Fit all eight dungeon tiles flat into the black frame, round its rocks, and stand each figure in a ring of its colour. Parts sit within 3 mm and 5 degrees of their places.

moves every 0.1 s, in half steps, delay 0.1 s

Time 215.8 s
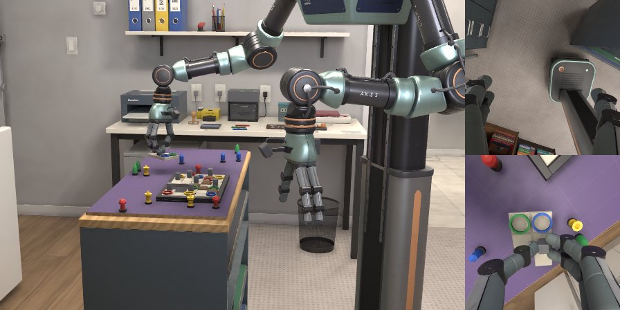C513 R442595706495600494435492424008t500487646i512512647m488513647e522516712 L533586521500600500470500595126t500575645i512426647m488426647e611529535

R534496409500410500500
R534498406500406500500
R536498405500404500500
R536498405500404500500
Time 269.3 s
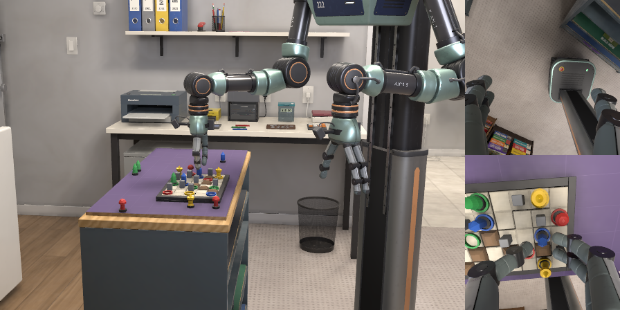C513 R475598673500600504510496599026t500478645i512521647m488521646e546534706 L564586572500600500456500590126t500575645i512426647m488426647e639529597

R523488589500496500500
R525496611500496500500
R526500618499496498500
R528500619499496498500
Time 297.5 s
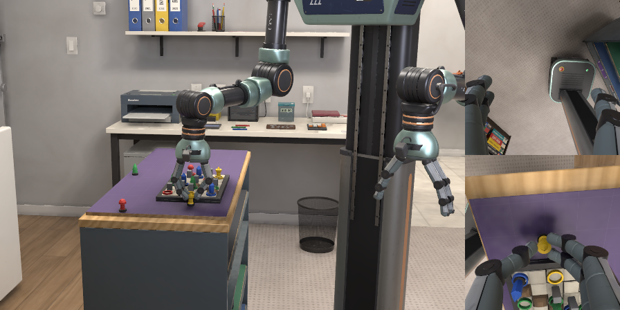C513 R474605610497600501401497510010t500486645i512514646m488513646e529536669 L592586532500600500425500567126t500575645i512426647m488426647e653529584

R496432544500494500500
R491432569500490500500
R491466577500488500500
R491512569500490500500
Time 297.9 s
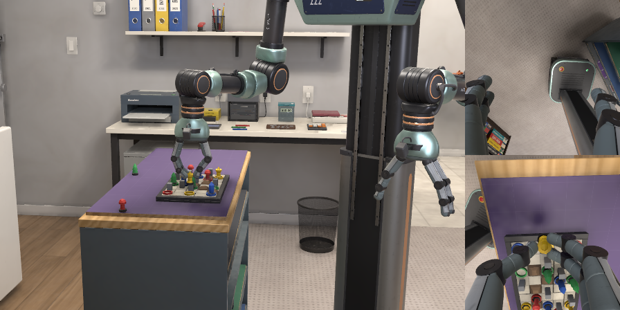C513 R473592620497600500400497505010t500486645i512514647m488513647e526535679 L593586532500600500425500567126t500575645i512426647m488426647e653529584

R496542544500494500500
R499546517
R501530502
hold
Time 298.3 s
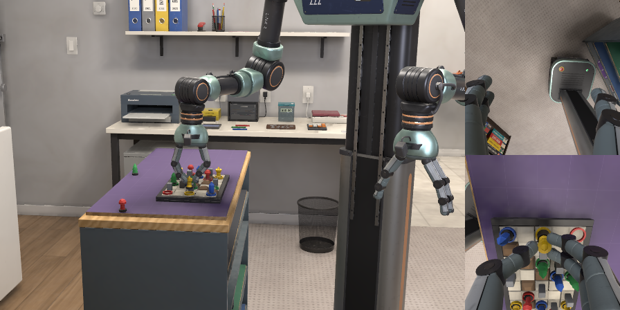C513 R472600628497600500400497501010t500486645i512514647m488513647e524532689 L592586533500600500425500567126t500575645i512426647m488426647e653529584

hold
hold
R501502504
R500506503
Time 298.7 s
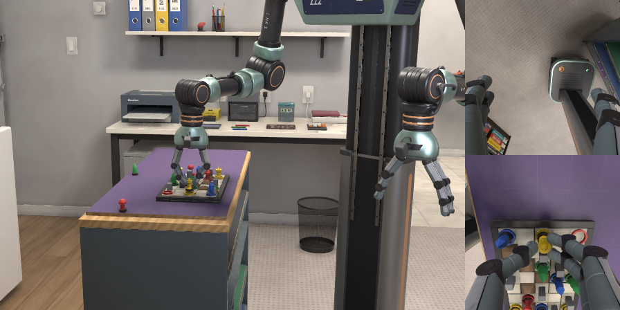C513 R472600627497600500400497501010t500486645i512514647m488513647e524532688 L593586532500600500425500567126t500575645i512426647m488426647e653529584

R501508502
R500508500
R501508502
R503506503
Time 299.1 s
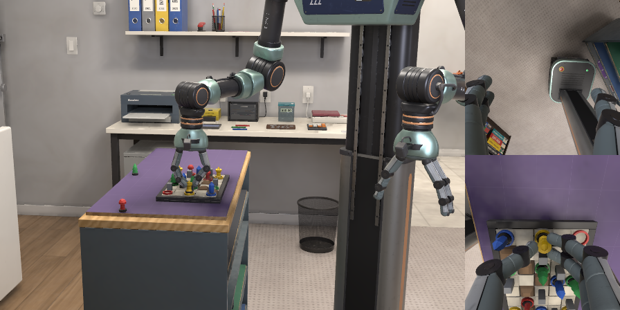C513 R471602628497600500400497501010t500486645i512514647m488513647e524532688 L592586532500600500425500567126t500575645i512426647m488426647e653529584

R503504503
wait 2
Rt500503499i500497499m500497499
Rt500501500i500499500m500499500
R501498502t500499500i500501500m500501500
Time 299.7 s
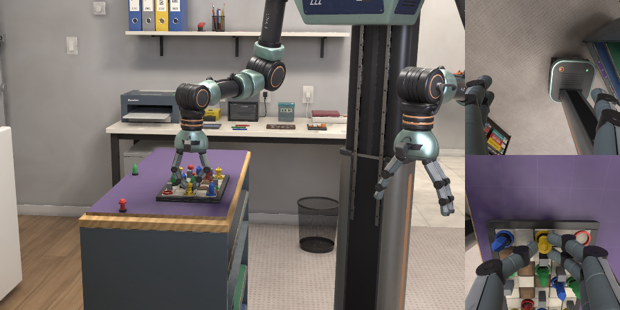C513 R472603628497600500400497501012t500485646i512514647m488514647e525532688 L593586532500600500425500567126t500575645i512426647m488426647e653529584

Rt500498500i500502500m500502500
Rt500497500i500504500m500504500
Rt500496500i500505500m500505500
Rt500494500i500506500m500506500
Ri500504500
Ri500502500
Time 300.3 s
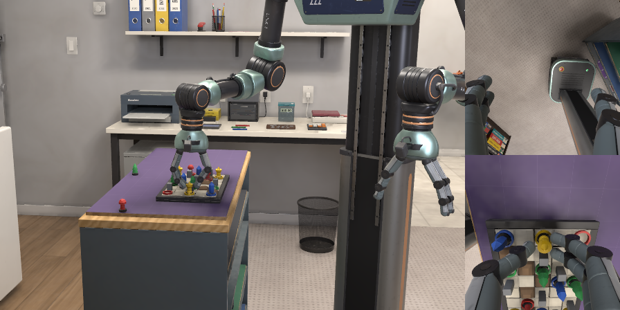C513 R472603628497600500400497501021t500481646i512519647m488519647e525532688 L592586532500600500425500567126t500575645i512426647m488426647e653529584

hold
hold
R501494502
R501486502
R498470501
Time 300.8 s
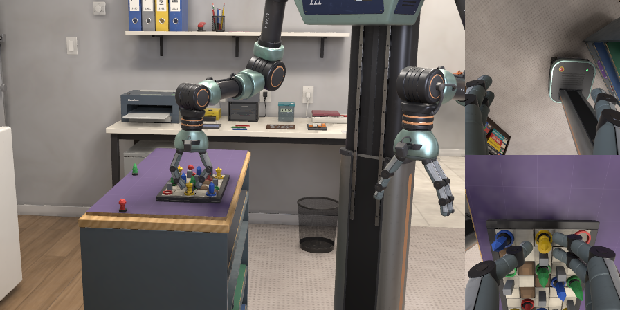C513 R472603628497600500400497501026t500478646i512521647m488521647e525532688 L592586532500600500425500567126t500575645i512426647m488426647e653529584

R493458498
R473460484500502500500
R450472467
R425488448500504500500
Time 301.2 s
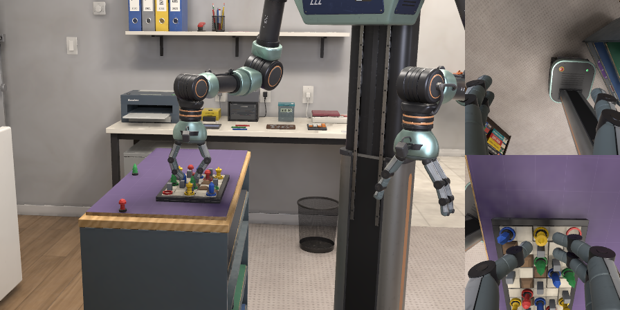C513 R470596627496600500400496502026t500478646i512521647m488521647e522532688 L593586533500600500425500567126t500575645i512426647m488426647e653529584

R410496438500506500500
R401498430500506500500
R404500433500506500500
R404512436500506500500
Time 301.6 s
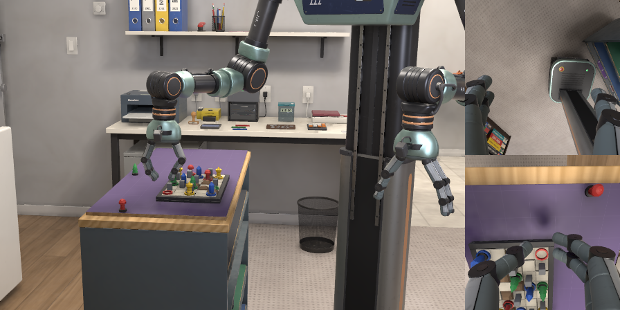C513 R452595615497600500400497505026t500478646i512521647m488521647e508532673 L592586532500600500425500567126t500575645i512426647m488426647e653529584

R410522440498506501500
R431528454
R455524470500504503500
R481514487
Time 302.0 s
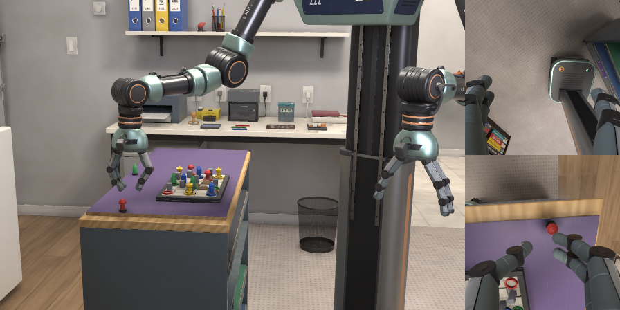C513 R434599602497600500400498509026t500478646i512521647m488521647e495526654 L592586532500600500425500567126t500575645i512426647m488426647e653529584

hold
R503500503
hold
hold
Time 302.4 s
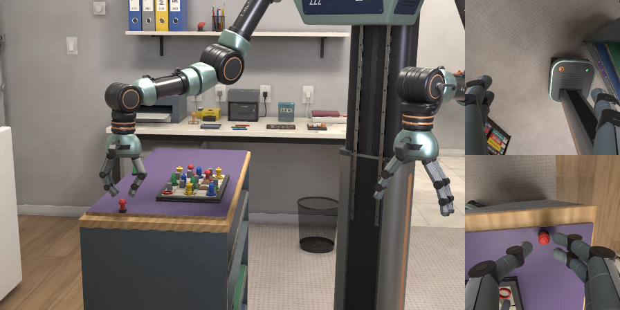C513 R431601600497600500401497510026t500478646i512521647m488521647e493525650 L593586532500600500425500567126t500575645i512426647m488426647e653529584

R500516500t500505500i500495500m500495500
R501532502t500506500
R503534503t500506500i500494500m500494500
R503522503t500506500i500494500m500494500
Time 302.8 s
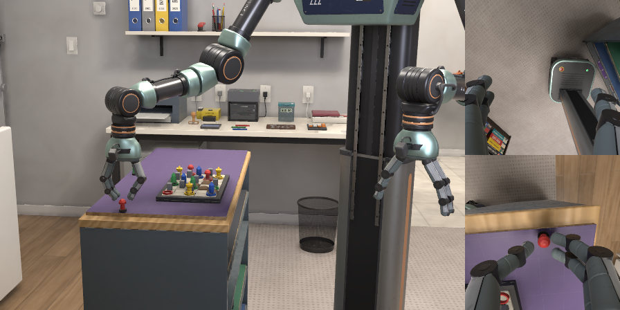C513 R431604600497600500401497511020t500482646i512518647m488518647e492524649 L592586532500600500425500567126t500575645i512426647m488426647e653529584

R501512502t500506500i500494500m500494500
Rt500506500i500494500m500494500
Rt500503499i500498499m500498499
Rt500505497i500497498m500497498
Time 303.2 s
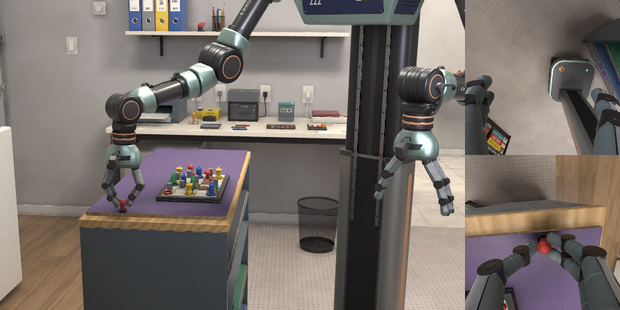C513 R431607601496600500401496510011t500486647i512513647m488514648e492523648 L593586533500600500425500567126t500575645i512426647m488426647e653529584

R501494502
R503484503
R507466508500498500500t500504498
R513452515
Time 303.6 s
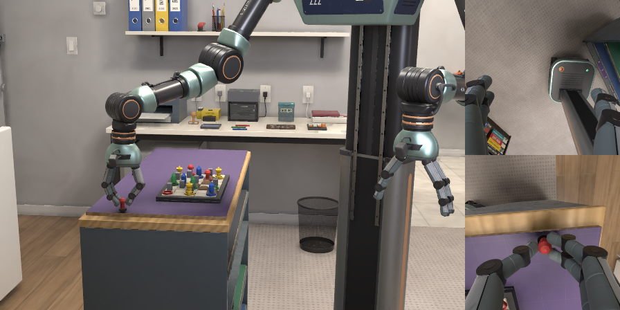C513 R431606601496600500401496510010t500486645i512514647m488514647e492524649 L592586532500600500425500567126t500575645i512426647m488426647e653529584

R529440536500494500500
R546436555500490500500
R563444572500488500500
R579466590499484498500
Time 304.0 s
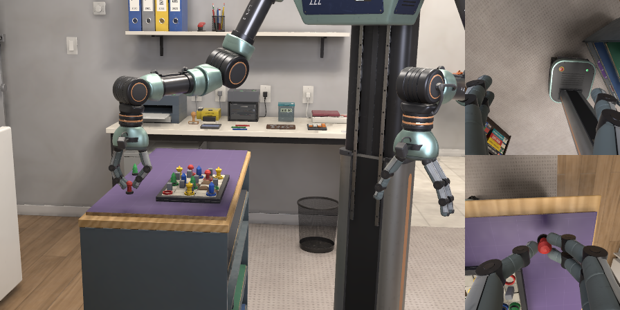C513 R437595607496600500400496506010t500486645i512514647m488514647e497528660 L592586532500600500425500567126t500575645i512426647m488426647e653529584

R590492599500482497500
R579522587502484499500
R557540565502490499500
R530548535
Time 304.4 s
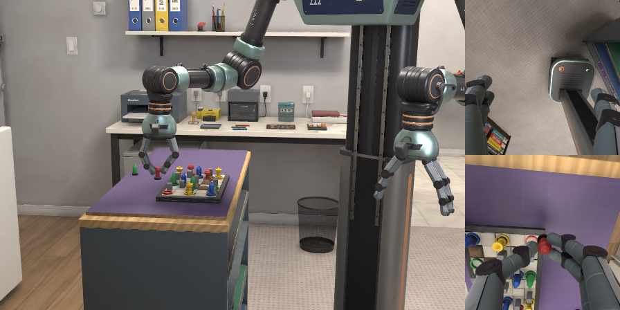C513 R453593625496600499400496495010t500486645i512514647m488514647e507530684 L593586533500600500425500567126t500575645i512426647m488426647e653529584

R511540512500498500500
R503524500
hold
hold
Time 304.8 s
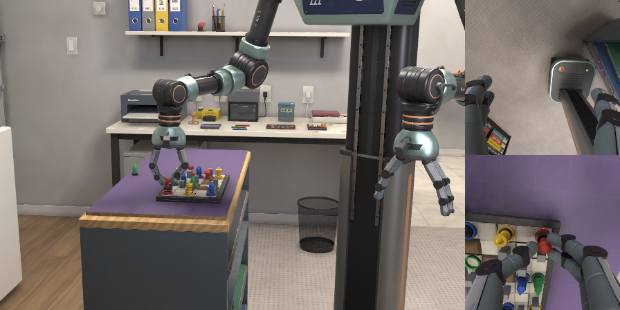C513 R457601629496600500400496493010t500486645i512514647m488514647e511530687 L592586532500600500425500567126t500575645i512426647m488426647e653529584

hold
hold
R501500502
R501504502
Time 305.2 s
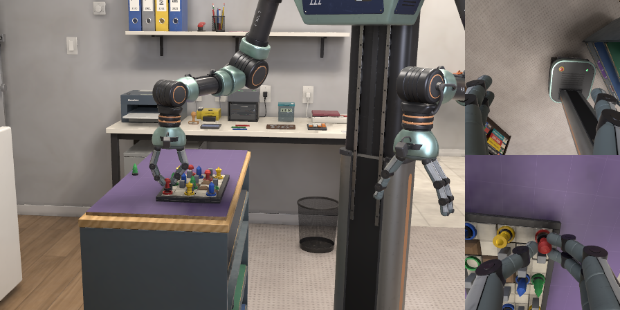C513 R457601629496600500400496493010t500486645i512514647m488514647e511530687 L592586533500600500425500567126t500575645i512426647m488426647e653529584

R501508502
R501508502
R501506502
R503506503
